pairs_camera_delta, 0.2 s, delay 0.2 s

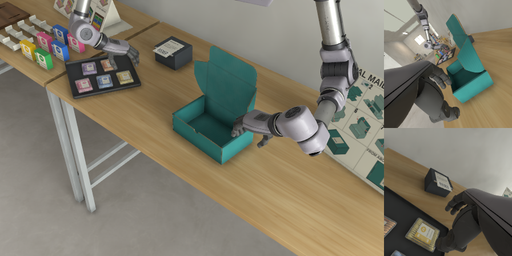R -264 -253 1784, 16 69 70, 93 -34 13, 64, tips 14 8 124, 24 86 126, 5 87 126, -14 86 122, -36 85 109. L 179 25 1357, -18 59 79, 67 66 -34, 52, tips 15 -13 124, 23 -80 126, 5 -80 125, -14 -81 122, -35 -81 109. Base. Camera 1915, 0 -74 -67

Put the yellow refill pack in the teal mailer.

R: position x=-7 y=+9 z=+26 rotation rx=-2.2 ry=-4.6 rz=+3.0 grip=+1 thumb thumb_x=+0 thumb_y=+0 thumb_z=+0 index index_x=+0 index_y=+0 index_z=+0 middle middle_x=+0 middle_y=+0 middle_z=+0 ring ring_x=+0 ring_y=+0 ring_z=+0 little little_x=+0 little_y=+1 little_z=+0 | L: position x=+0 y=+0 z=+0 thumb thumb_x=+0 thumb_y=+0 thumb_z=+0 index index_x=+0 index_y=-1 index_z=+0 middle middle_x=+0 middle_y=+0 middle_z=+0 ring ring_x=+0 ring_y=+0 ring_z=+0 little little_x=+0 little_y=+1 little_z=+0 | base forward=+0 left=+0 turn_left=+0.0
